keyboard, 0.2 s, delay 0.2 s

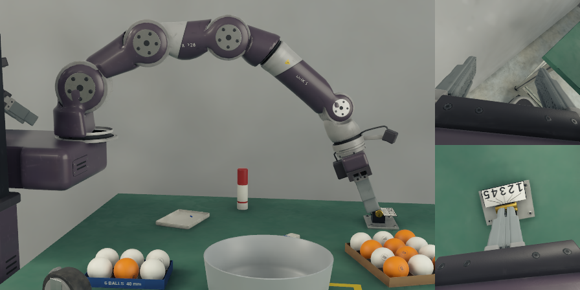R 331 325 1225, 36 93 -6, -17 0 -99, 2. L -509 173 1554, 69 61 38, 52 -5 -85, 94. Base. Camera 365, 0 16 99, 100 0 0

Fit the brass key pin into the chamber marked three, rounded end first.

R> a1 s1 z3
